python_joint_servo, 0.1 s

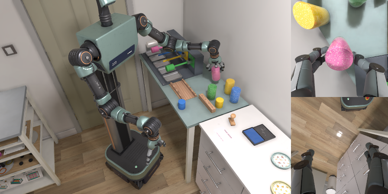R joints 17 1 86 1 -103 -90, 508 -246 931, 0 0 -100, 0 100 0, 126, tips 0 -75 146, 12 74 147, -12 74 147. L joints 18 39 79 22 -94 20, 502 559 997, 5 26 -96, -87 -46 -17, 53, tips 0 36 145, 12 -34 146, -12 -34 146. Torso joints 873. Base. Camera 966 -769 1976, -50 55 -66, 79 60 -10
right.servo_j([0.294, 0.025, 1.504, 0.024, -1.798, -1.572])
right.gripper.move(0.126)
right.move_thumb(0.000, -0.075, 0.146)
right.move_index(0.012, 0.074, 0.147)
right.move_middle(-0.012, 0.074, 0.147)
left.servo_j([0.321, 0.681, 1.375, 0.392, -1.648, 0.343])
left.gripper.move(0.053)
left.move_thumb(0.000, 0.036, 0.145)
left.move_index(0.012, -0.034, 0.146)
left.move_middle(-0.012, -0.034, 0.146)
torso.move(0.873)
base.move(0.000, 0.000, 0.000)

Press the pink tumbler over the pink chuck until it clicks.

left.servo_j([0.308, 0.665, 1.424, 0.332, -1.670, 0.372])
left.gripper.move(0.038)
left.move_thumb(0.000, 0.003, 0.133)
left.move_index(0.012, -0.006, 0.138)
left.move_middle(-0.012, -0.006, 0.138)
